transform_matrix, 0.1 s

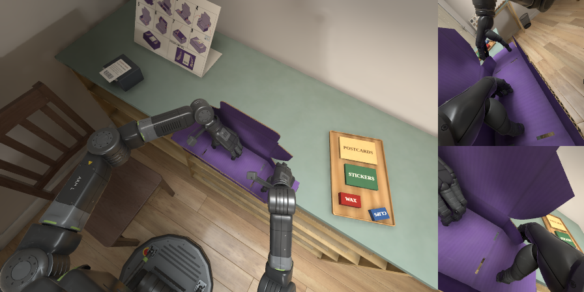R 619 -144 838, 4 12 -99, 100 -3 4, 93, tips 15 -5 124, 17 106 123, 3 100 125, -13 99 122, -28 99 105. L 623 59 817, 0 -2 -100, -8 100 -2, 75, tips 14 0 124, 23 -89 126, 5 -91 125, -12 -94 121, -28 -95 107. Base. Camera 319 -62 1602, 37 18 -91, 54 -84 5
right matrix: 0.025 0.999 0.038 0.619 0.993 -0.029 0.116 -0.144 0.117 0.035 -0.992 0.838; gripper: 0.093; thumb: 0.015 -0.005 0.124; index: 0.017 0.106 0.123; middle: 0.003 0.100 0.125; ring: -0.013 0.099 0.122; little: -0.028 0.099 0.105
left matrix: -0.997 -0.081 0.003 0.623 -0.081 0.997 -0.020 0.059 -0.001 -0.020 -1.000 0.817; gripper: 0.075; thumb: 0.014 0.000 0.124; index: 0.023 -0.089 0.126; middle: 0.005 -0.091 0.125; ring: -0.012 -0.094 0.121; little: -0.028 -0.095 0.107
base: 0.000 0.000 0.000

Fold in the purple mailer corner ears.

right matrix: -0.004 1.000 0.000 0.616 0.992 0.004 0.127 -0.107 0.127 0.000 -0.992 0.835; gripper: 0.078; index: 0.021 0.094 0.126; middle: 0.004 0.098 0.125; little: -0.027 0.099 0.106
left matrix: -0.996 -0.086 -0.005 0.623 -0.086 0.996 0.009 0.060 0.004 0.009 -1.000 0.803; gripper: 0.076; thumb: 0.015 -0.002 0.124; index: 0.021 -0.093 0.125; middle: 0.004 -0.093 0.126; ring: -0.013 -0.094 0.121
base: 0.000 0.000 0.001
